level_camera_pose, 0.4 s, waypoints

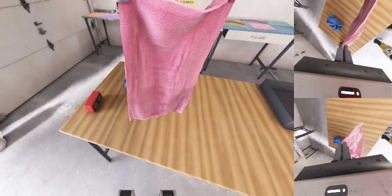R 179 17 304, -5 91 42, 10 42 -90, 4. L -44 17 278, -5 90 42, 10 43 -90, 3. Base. Head 0 48. Camera 518, 0 74 67, 100 0 0
R545504326495591542510542410004 L489504320495590542510543410003 B500500500 E500500

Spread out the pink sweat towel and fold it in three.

R545504326495591542510542410001 L489504320495590543510543410005 B500500453 E501499
